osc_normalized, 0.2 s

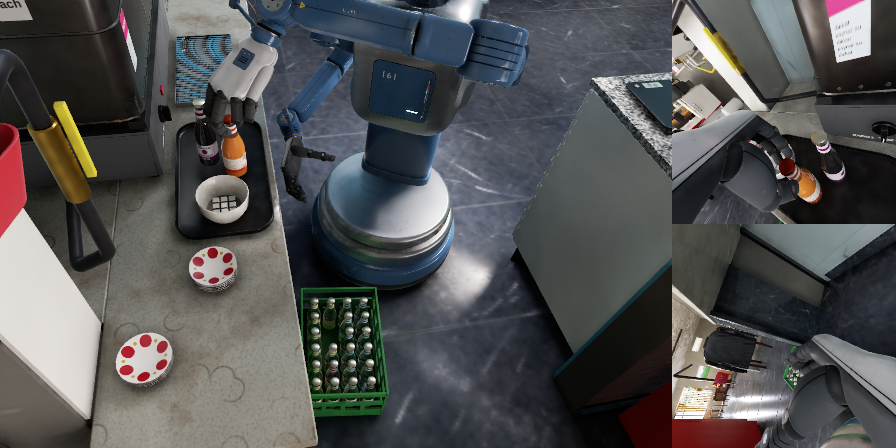R 260 -224 540, 38 92 7, 86 -32 -41, 136, tips 21 -16 175, 30 148 177, 6 149 178, -18 150 173, -40 147 146. L 603 -317 1006, 1 -13 -99, -97 22 -4, 38, tips 21 -37 177, 34 -97 178, 8 -96 178, -14 -58 89, -31 -56 81. Camera 1381 156 1726, -61 -16 -77, -32 95 5

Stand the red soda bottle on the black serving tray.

[0.000, 0.000, 0.000, 0.000, 0.000, 0.000, -1.00, 0.000, 0.000, 0.000, 0.000, 0.000, 0.000, 0.000, 0.000, 0.000, 0.000, 0.000, 0.000, 0.000, 0.000, 0.000, -0.002, 0.002, 0.142, 0.000, 0.000, 0.000, 0.39, 0.000, 0.000, 0.000, 0.000, 0.000, 0.000, 0.000, 0.000, 0.000, 0.001, 0.002, 0.012, 0.002, -0.001, 0.018]
